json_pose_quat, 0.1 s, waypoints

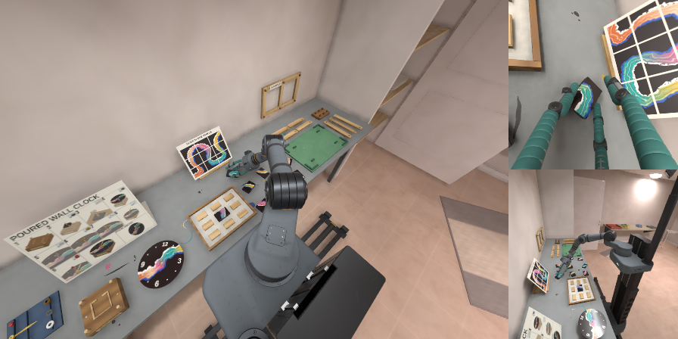R 634 -237 36, 56 52 -65, 49 42 76, 60. Base. Head -41 52. Camera -3 119 954, 47 -41 -78, -65 -76 0
{"arm": {"position": [0.634, -0.237, 0.036], "rotation": [0.167, 0.372, 0.827, 0.387], "gripper": 0.060}, "base": [0.000, 0.000, 0.000], "head": [-0.714, 0.901]}

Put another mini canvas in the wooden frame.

{"arm": {"position": [0.632, -0.236, 0.053], "rotation": [0.173, 0.373, 0.826, 0.386], "gripper": 0.057}, "base": [0.000, 0.000, -0.001], "head": [-0.711, 0.901]}
